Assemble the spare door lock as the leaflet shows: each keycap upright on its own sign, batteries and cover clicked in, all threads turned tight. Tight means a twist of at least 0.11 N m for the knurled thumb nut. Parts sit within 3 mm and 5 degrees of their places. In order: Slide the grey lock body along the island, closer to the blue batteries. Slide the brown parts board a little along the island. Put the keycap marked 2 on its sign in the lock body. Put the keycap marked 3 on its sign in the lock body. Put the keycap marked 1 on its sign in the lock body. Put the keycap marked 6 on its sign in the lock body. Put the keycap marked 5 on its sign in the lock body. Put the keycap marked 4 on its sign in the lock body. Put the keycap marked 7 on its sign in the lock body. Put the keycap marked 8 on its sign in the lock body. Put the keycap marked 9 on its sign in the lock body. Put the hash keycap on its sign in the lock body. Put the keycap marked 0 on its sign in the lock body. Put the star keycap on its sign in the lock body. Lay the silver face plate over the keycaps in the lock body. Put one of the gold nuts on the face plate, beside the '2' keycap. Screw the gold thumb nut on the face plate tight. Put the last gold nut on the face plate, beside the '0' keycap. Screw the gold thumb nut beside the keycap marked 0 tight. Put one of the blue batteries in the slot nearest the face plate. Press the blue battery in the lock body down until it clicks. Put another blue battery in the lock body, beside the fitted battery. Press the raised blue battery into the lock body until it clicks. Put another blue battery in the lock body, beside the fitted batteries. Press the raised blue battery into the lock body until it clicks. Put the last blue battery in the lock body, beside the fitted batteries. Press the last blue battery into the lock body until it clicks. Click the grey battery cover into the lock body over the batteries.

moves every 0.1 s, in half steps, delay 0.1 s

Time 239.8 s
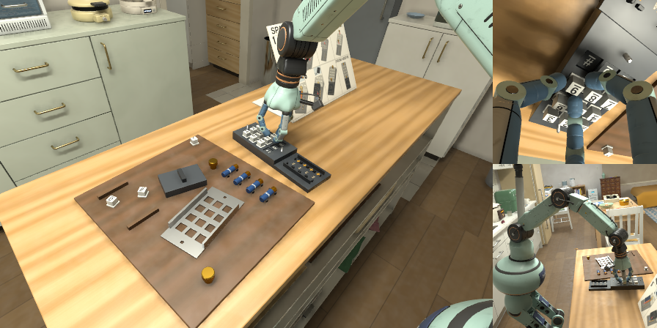C539 R523608417489599500426492433024t500480647i518511647m484509647e550495349

hold
R501500498
R501492498
R500478500m498501501
R495462496t500499500i501500500
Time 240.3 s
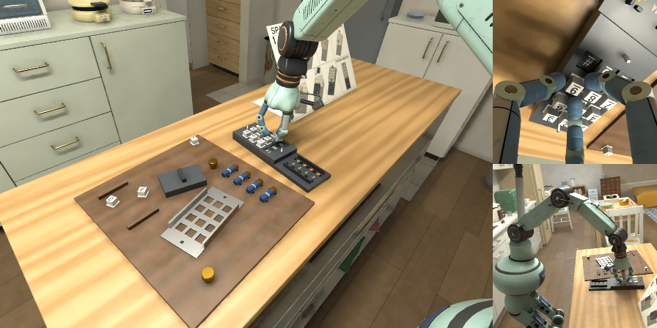C539 R523607417489599500426492433025t500480647i517510647m482511646e551494349

R486450491
R464456475500502497500t500499500
R435478456498506496500t500499500m501500500
R411494439498510496500i501501500
R398500431500510497500
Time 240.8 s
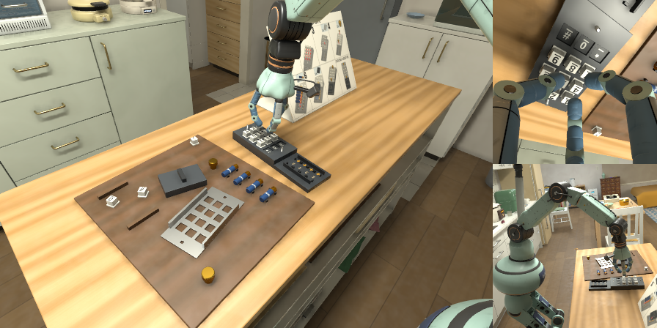C539 R515598411491600500425493435027t500479647i518510647m481511647e548488343

R394500427500510497500
R392500426498510496500
R393500429498510496500
R393500429500510497500
R394500427500510497500
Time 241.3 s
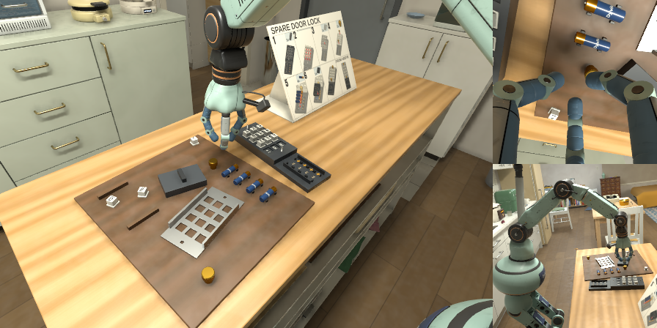C539 R486598391495600500418496443027t500478647i519511647m482511647e533487333

R392500426498510496500
R392500426500510497500
R394502427500510497500
R405510436500508497500
R426524451498506499500
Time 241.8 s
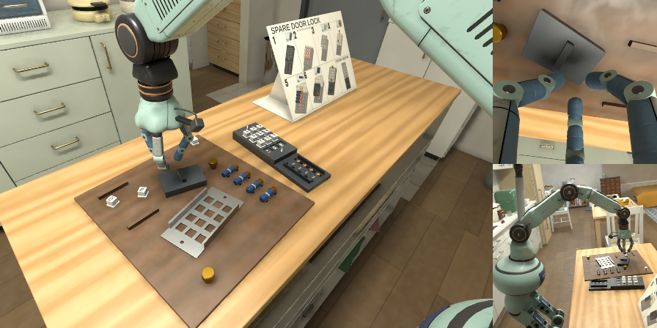C539 R457598371499600500413499451027t500478647i519511647m482511647e518494324

R453532469500504500500
R480530486
R495520496
R500508500499500502500
hold
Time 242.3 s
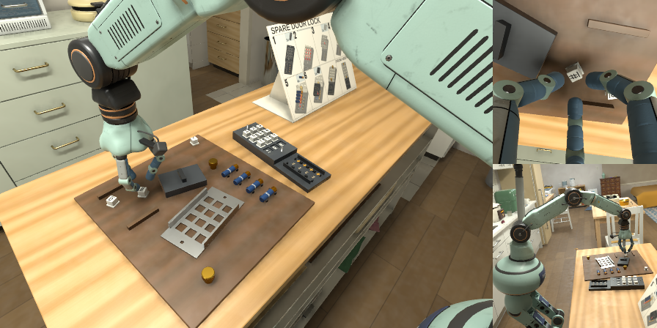C539 R445604363500600501411501454027t500478647i519511647m482511647e511503321

hold
R502506501
R500514500500502500500
R500524500500504500500
R500530500500504500500
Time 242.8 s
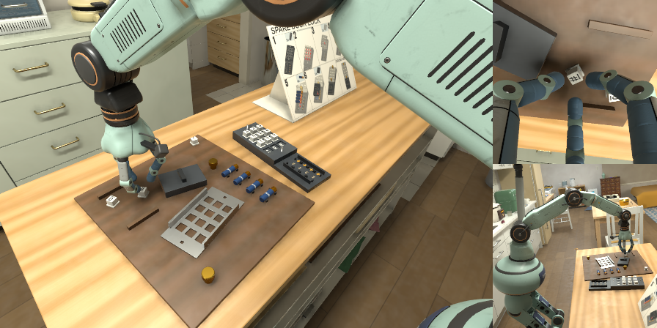C539 R445606363500600500411500454027t500478647i519511647m482511647e510503321

R500526500
R500516500500502500500
R502508501
hold
R500500500
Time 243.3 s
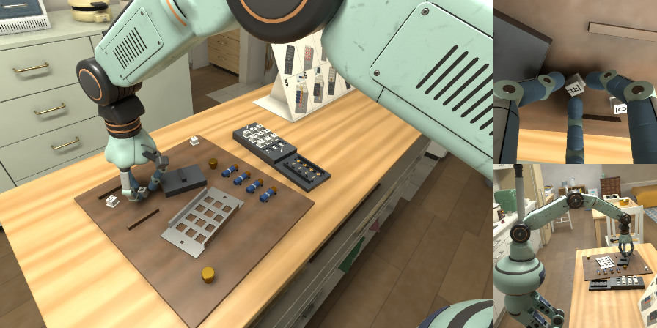C539 R446612363500600500410500457027t500478647i519511647m482511647e509507322

Rt500505500i496497500m505497500
hold
Rt500505500i496497500m505497500
Rt500505500i495497500m505496499
Rt500501500m501499499
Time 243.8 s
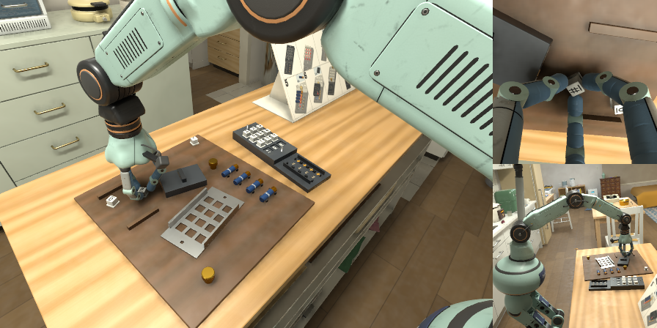C539 R446612363500600500410500457018t500483647i515508647m486509647e509507322

Ri495497500
Rt500504498i496498498m505496497
Rt500507497i495497496m509494496
Ri497498497m508495497
Rt500506498m506496497
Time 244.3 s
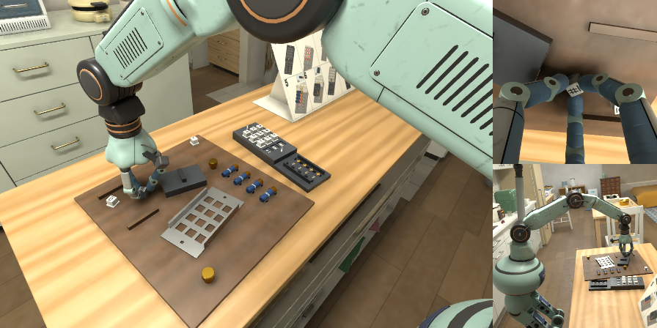C539 R446612363500600500410500457014t500484647i512507646m487508647e509506322

Rm506495497
Rt500505498
hold
R500498500
R500486500
R503470500
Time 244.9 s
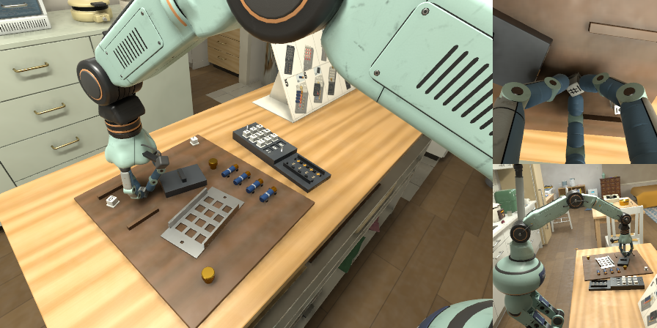C539 R446612363500600500410500457015t500484647i513507646m487509647e509506322

R510448503500498500500
R521436512500494500500
R549450528500488500500m505494497
R578474544500480500500
R598488558502476501500
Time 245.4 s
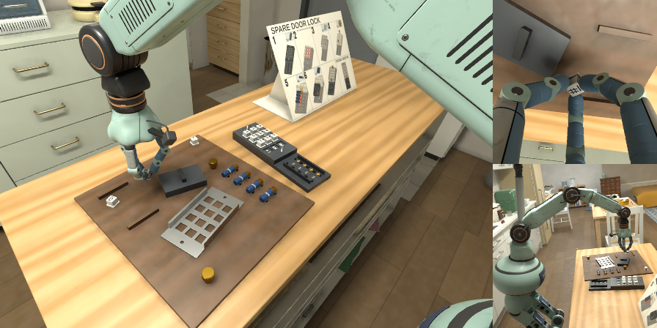C539 R451599366500600500412500452015t500484647i513507646m487509647e515497322

R608498561502472501500
R608500561503472500500t500506497i496499498m506493496
R611500564503472500500t500507497i495498498
R611500561503472500500m507493496
R612500562503472500500
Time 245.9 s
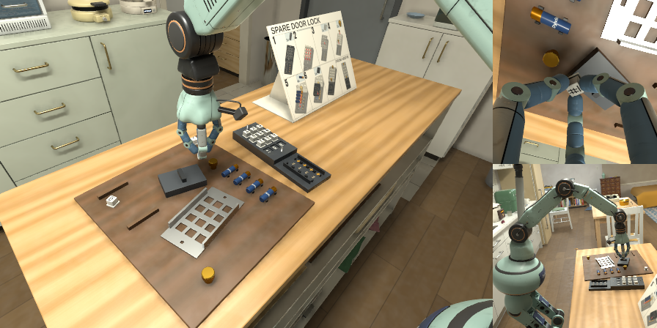C539 R480598383498600502427499431014t500484647i512507646m487508647e530486329

R609500562501472498500
R608500564503472500500
R609500562503472500500
R609502562503472500500
R594512552503476500500
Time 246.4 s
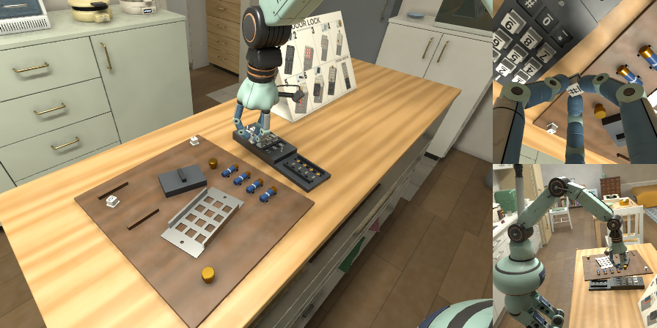C539 R511598401496600503448501414014t500484647i512507646m487508647e544483336

R576520543504480498500
R545524527501488498500
R521522512501494498500
R506514502
hold
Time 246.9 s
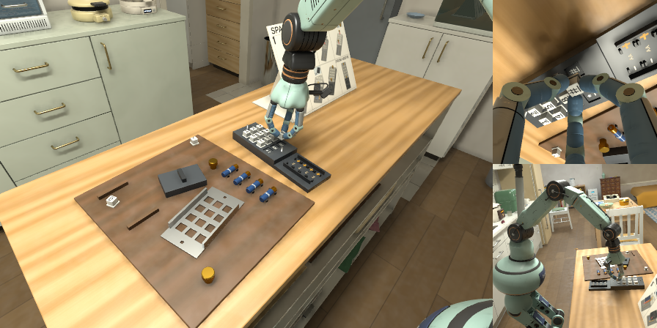C539 R528603410496600504462502407014t500484647i512507646m487508647e551486343

hold
hold
R499500502497498497500
R497502503494496495500
R497508503495496493500
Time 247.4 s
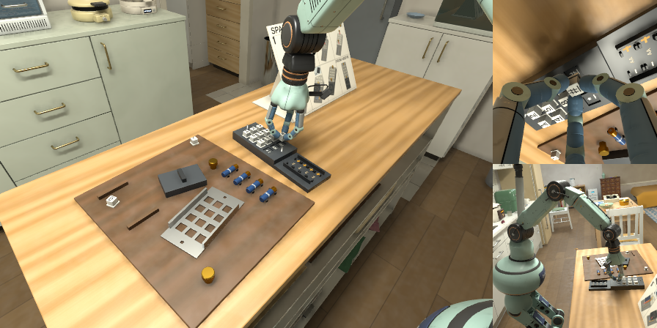C539 R528603411497600503463502407014t500484647i512507646m487508647e551486343

R499514502497496495500
R499516502497498497500
R499516502i497498499m507492496
R500516500
R500510500
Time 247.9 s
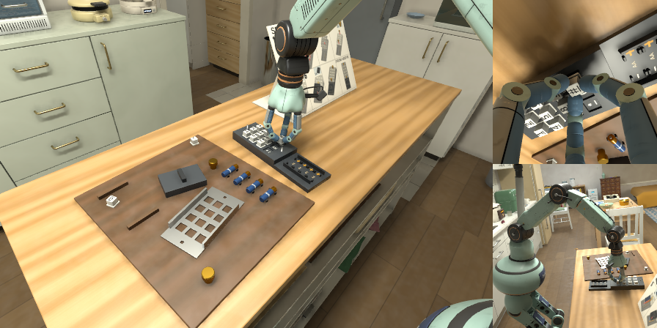C539 R528607411500600500465500406014t500484647i512507646m487508647e550491346

hold
R500502500
hold
hold
Rt500505498i498498499m505494497
Rt500502499i499499499m502498499
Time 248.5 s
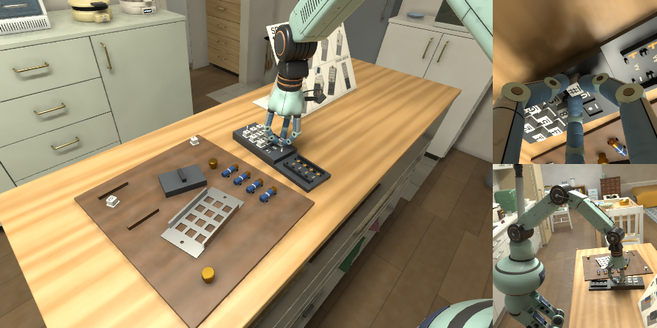C539 R528608411500600500465500406014t500484647i512507646m487508647e549491346

Rt500499500i501501500m499501500
Rt500497500i503502500m497502500
Rt500495500i505503500m496502500
Rt500495499i505503500m495502499
Rt500498499m497501499
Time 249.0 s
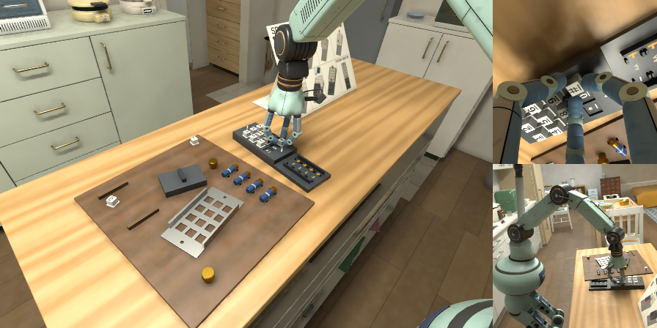C539 R528608411500600500465500406022t500480647i516509646m483510647e549491346

Rm499500500
Rt500501500
hold
R500498500
R500484500
R498468499t500499500
R491456492500506500500
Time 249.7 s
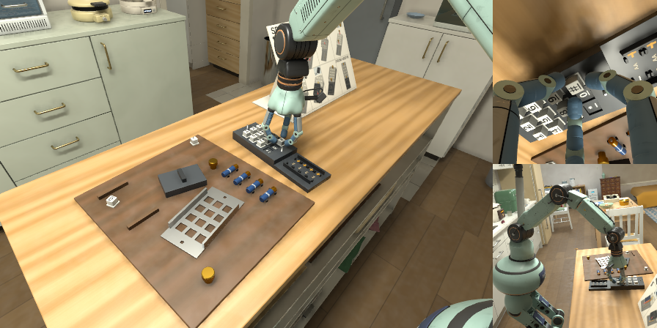C539 R528607411500600500465500406026t500479646i518510646m482511647e550491346

R474454484500516500500
R444466467500532500500
R414488450500548500500
R396498440500558500500
R390500435499564502500
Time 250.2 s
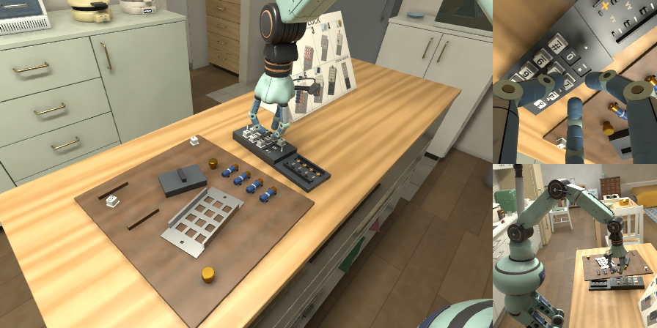C539 R516598404500600501444501417027t500478646i518511646m482511647e545485339

R389500434499566502500
R389500434499568502500
R386500434499568502500
R387500435500566500500
R389500434500566500500
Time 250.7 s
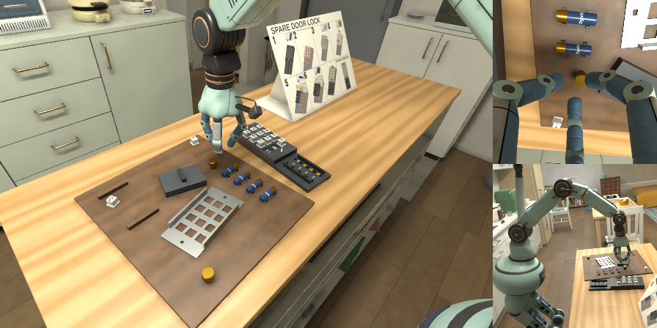C539 R485597385500600500406500466027t500478646i518511646m482511647e531486330

R386500434500568503500
R389502434500566503500
R387500432499568502500
R386500434499568502500
R393504437500562503500
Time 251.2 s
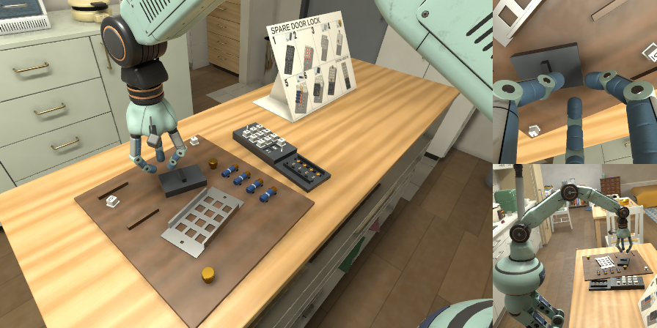C539 R454597367501600500404501529027t500478646i518511646m482510647e516495322

R413518448500552503500
R437530463500538503500
R466532482499522502500
R489526494
R500514500
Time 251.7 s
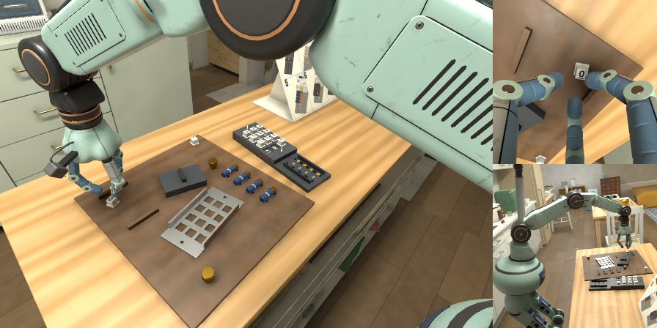C539 R433603354501600500424501566027t500478646i518511646m482510647e505509317

R500504500
hold
hold
R497500503500490500500
R493500505500480500500
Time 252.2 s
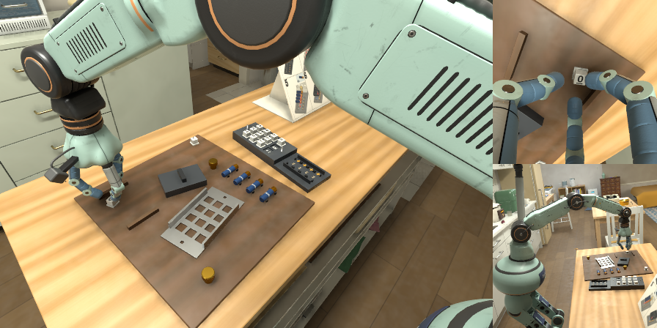C539 R433605354500600500424500565027t500478646i518511646m482510647e505510317

R491504505500472500500
R491512505502470501500
R493524502502478501500
R496530502500490500500
R499528502
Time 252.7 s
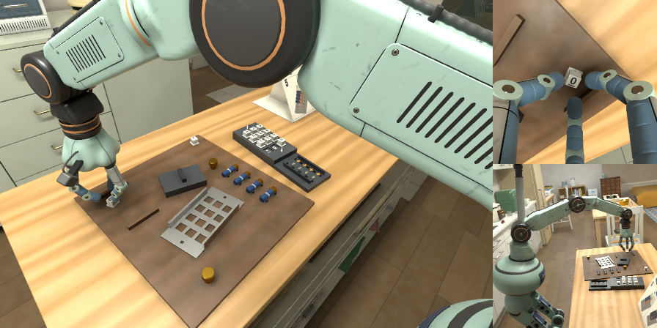C539 R431608355500600500412500547027t500478646i518511646m482510647e503514317

R500518500
R500510500
hold
hold
Rt500504500i496498500m505497499
hold
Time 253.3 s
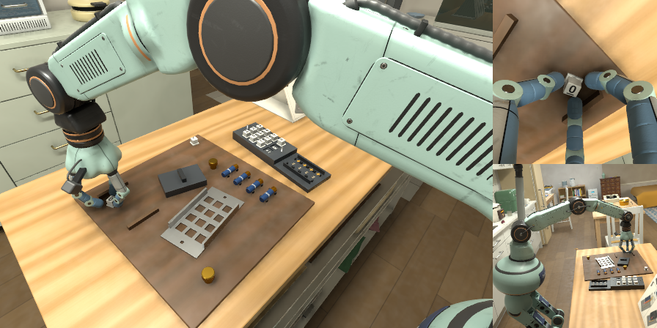C539 R431612356500600500411500546027t500478646i518511646m482510647e502517318

Rt500504500i496498500m505497500
Rt500504500i496497500m504498500
Rt500504500i496497500m504498500
Rt500501500i498499499m502499499
Rt500504497i494497496m506496496
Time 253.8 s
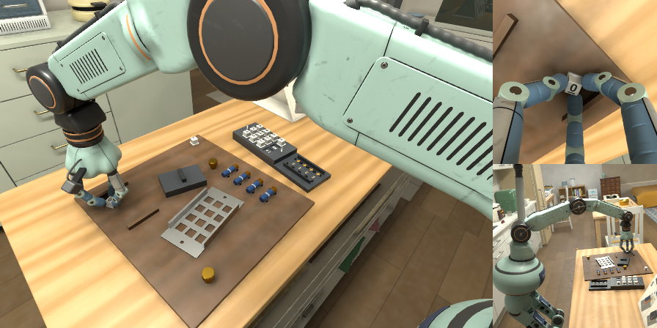C539 R431612356500600500411500546017t500483647i514508647m487508647e502517318

Rt500505497i493496496m507496496
hold
hold
R500486500
R503468500
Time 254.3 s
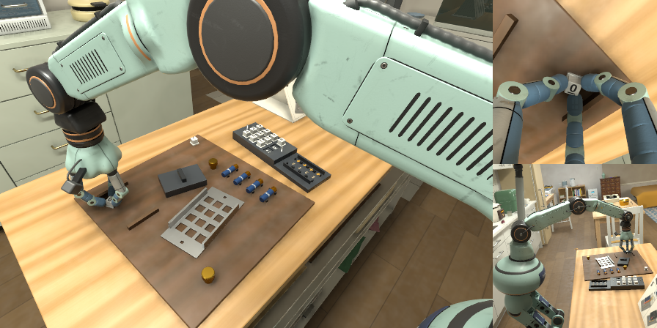C539 R431612356500600500411500546015t500483646i514508646m488507646e502517318

R509448502500504500500
R519438511500512500500
R548448527500532500500
R575470541500550500500
R594486552500562500500
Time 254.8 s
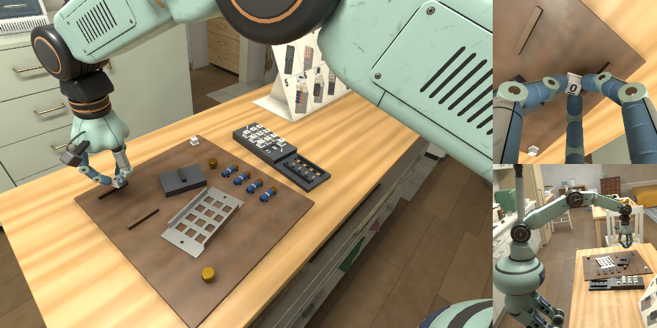C539 R438599360499600500421499561015t500483646i514508646m488507646e507506318

R606496557498570499500
R609500559498572499500
R611500561500574497500
R609500559501572498500
R611500561500572500500
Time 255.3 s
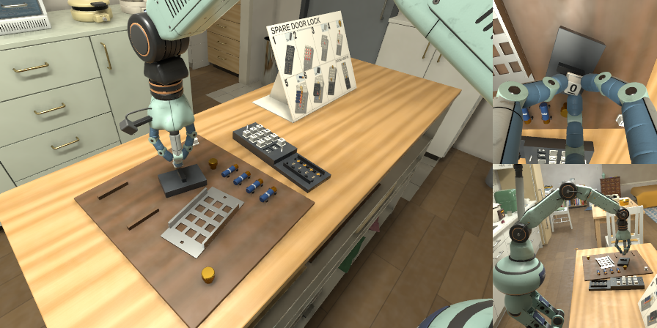C539 R468598376500600500477500597015t500483646i514508646m488507646e522491325

R609498559500572500500
R609500559498572499500
R609500559500572497500
R609500559501574498500
R609500559501572498500
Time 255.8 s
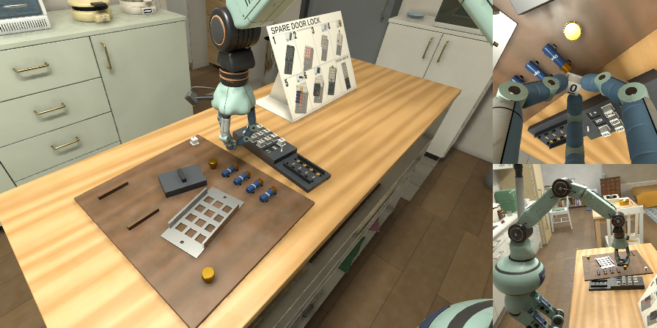C539 R498598393500600500545500589015t500483646i514508646m488507646e536485333

R606502557500568500500
R594512552500562500500
R575520541501550498500
R545524524501530498500
R518522510501512498500
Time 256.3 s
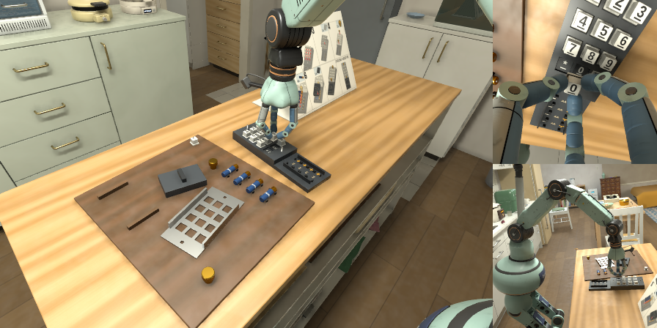C539 R523600406500600500586500551015t500483646i514508646m488507646e548485341

R505514504
hold
R498500499500500500500
hold
R500500500
R499502502
R497506503500502500500
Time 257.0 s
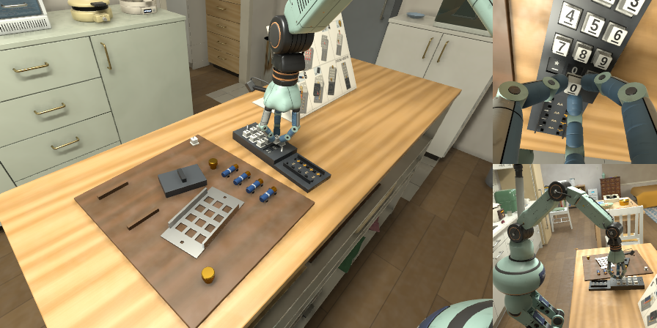C539 R524603407500600500587500549015t500483646i514508646m488507646e548487342

R499512502m505497497
R500516500
R500516500
R500516500
R500512500
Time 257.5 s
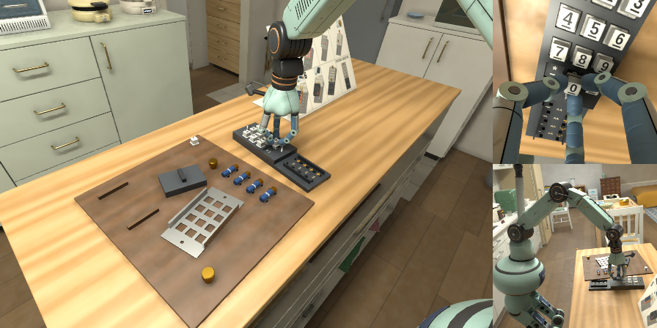C539 R524606407500600500588500548015t500483646i514508646m488507646e548489343

R500510500
hold
hold
hold
Rt500502499i496498498m502498499
R501500498t500501500i499500500m500500501
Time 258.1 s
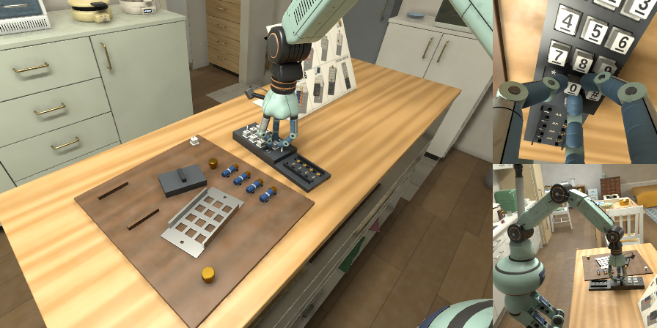C539 R524608407500600500588500548015t500483646i514507646m488507646e547490344

Rt500498500i502501500m498501500
Rt500497500i503502500m497502500
hold
hold
hold
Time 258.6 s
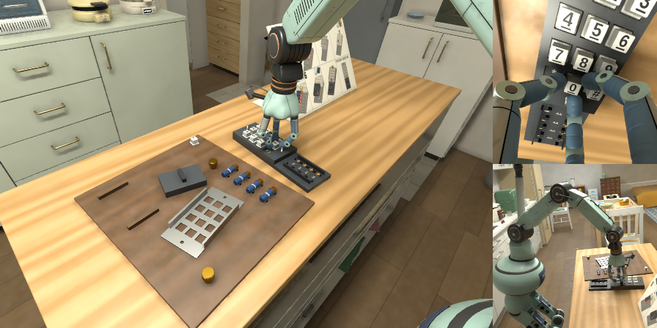C539 R524608407500600500588500548021t500480646i516508646m485508646e547490344

Ri502502501
R498500499
hold
R501498498i502502501
R501494498
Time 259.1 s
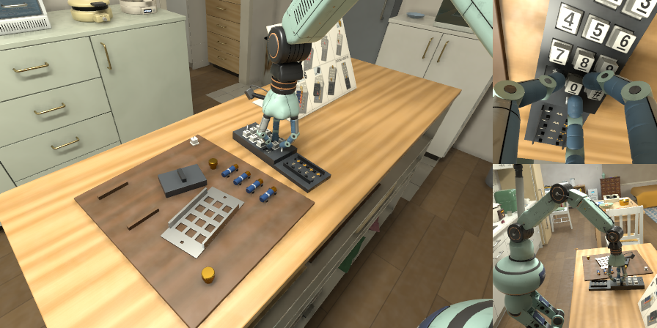C539 R524608407500600500588500548022t500480646i517509646m485509646e547490344

R500480500
R500460500
R500454500i501500500m498501500
R500462500t500499500m497501500
R500476500
